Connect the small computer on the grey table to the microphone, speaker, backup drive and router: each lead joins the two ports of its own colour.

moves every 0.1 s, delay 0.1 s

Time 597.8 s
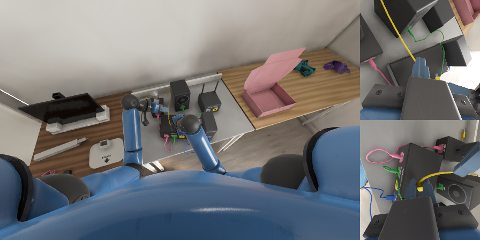C562 R495655324472586542453449572016e555653252 L487650349563571531574458447000e450650263

R507505475510478478500 L515504495497502501500
R507510475509478477500 L514506495497501501500
R508518475507479476500 L513509496496501501500
R509528477505479476500 L512512497496502501500
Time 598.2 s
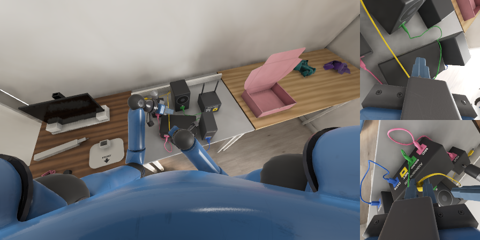C562 R498659314485587548421461547016e559653248 L492652347562573527573457448000e451650263

R510537481503479477500 L511514497497502501500
R511543486501480480500 L509516497497502501500
R512546492500481483500 L508516498497501501500
R511541496500484488500 L506513499498501501500
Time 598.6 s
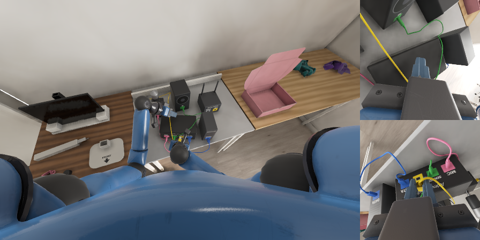C562 R503676306499587549402490517016e569653243 L497659346562576521572455448000e452650263

R508529499500489493500 L504509499
R504516500500494497500 L502505499499500500500
hold
hold
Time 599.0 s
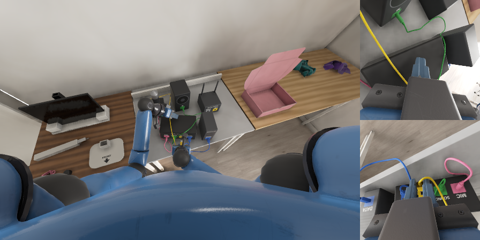C562 R506688306501587549400500502016e575651240 L499663345562577519572454449000e453651262

R500499500
hold
hold
hold
R500500502 L501501500
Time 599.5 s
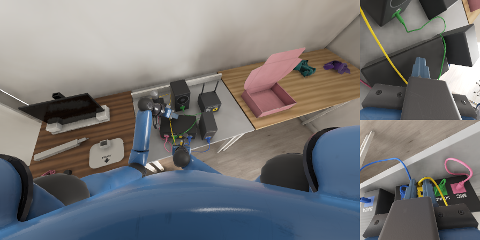C562 R506687306501587549400499503016e575651240 L499662345562576519572454449000e453651262

R501500505499500499500 L502504500
R501499510499500498500 L504508501
R501499512499500498500 L505510502500500501500
R501500512499500498500 L504512501
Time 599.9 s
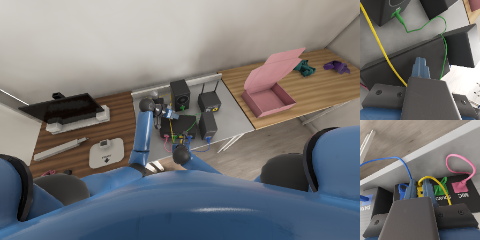C562 R506687309502587548400501503016e573652240 L500665346561577519573454448000e453651262

R500500510 L503511501
R500499507 L502509501
R500500504 L502508501
L501509501500500500500
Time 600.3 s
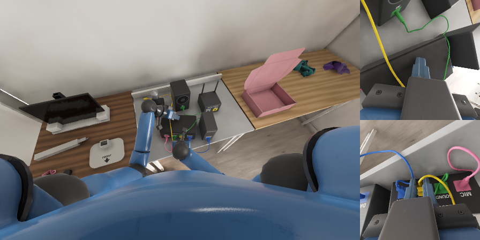C561 R507687313504588548400503503016e569652242 L501668347561577519573455448000e453651262

hold
hold
R500500505
R501500508
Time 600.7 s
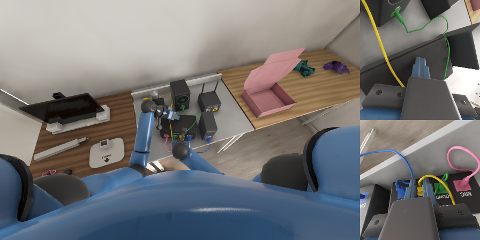C561 R506687313503588548400503503016e569652242 L501668347562576520572455448000e453651262

R501500512 L502509500
R501500514 L502509499
R501500515
R501500516 L502509498
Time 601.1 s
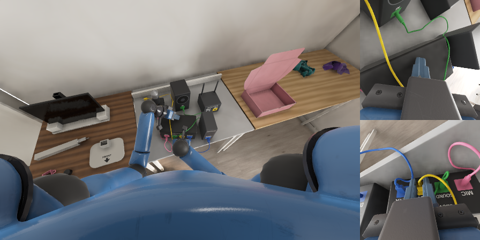C561 R507687316503589546400503502016e567653243 L501668348562576521573456447000e453651262

hold
R500500512
R500500508
R500500505 L502509499
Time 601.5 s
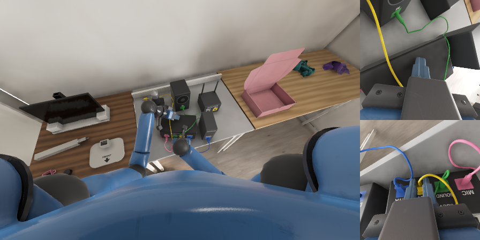C561 R507687316503589546400503502016e567653243 L501668347562576521573456447000e453651262

L502509500
L502509501
R500499505
hold
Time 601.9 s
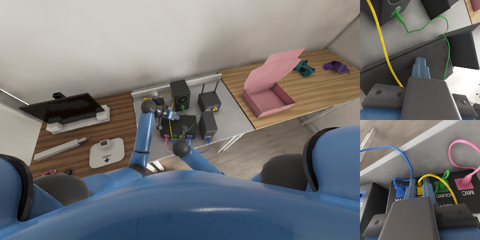C561 R507687316504588547400503503016e568653243 L501668347562576520573455448000e453651262

hold
R500499502
R500499500501500500512
R500499499
hold
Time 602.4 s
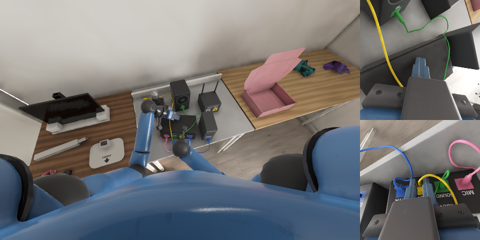C561 R507687315504588547400503503016e568653242 L501668347562576520573455448000e453651261

hold
hold
R501498500 L502508501
R500494498 L502506501
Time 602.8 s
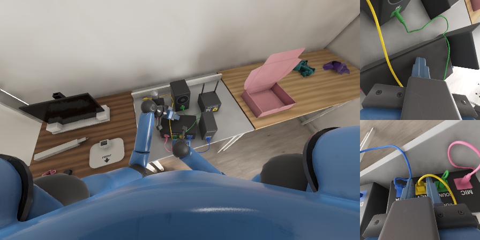C561 R507686315504588548400503503028e568653242 L501668347562576520572455448000e453651262

R500489495 L501502501
R500486494 L499496500
R500490495 L495487500
R499494497 L491478501501501501500
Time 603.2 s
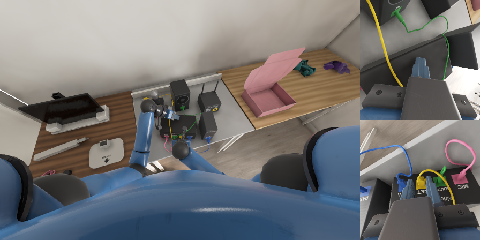C562 R506682312504588548400503503028e569652242 L500666346561577519573455448000e453651261

R499497498 L486471506503502503500
L480467513505503504500
L475466522508505505500
L472467528511506506531
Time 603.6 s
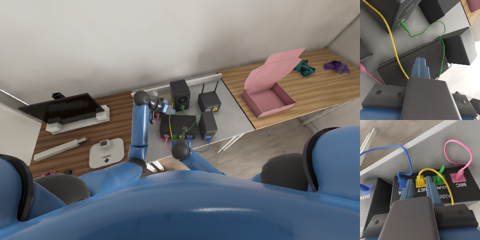C561 R506681311504588548400503503028e569652242 L493653350558578522573462443000e453649268

L468469532513506506500
R500500500 L465472532515506507500
L461477530515506508500
L458483528514507510500
